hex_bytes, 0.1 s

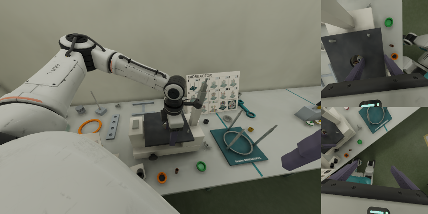R 288 199 36, 0 100 0, 81 0 -59, 128. L 47 436 284, 0 100 -1, 13 -1 -99, 72. Base. Head 36 42. Camera 1360, 0 67 74, 100 0 0

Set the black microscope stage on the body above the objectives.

80080080080080080000080080080080080080044A800800800800800
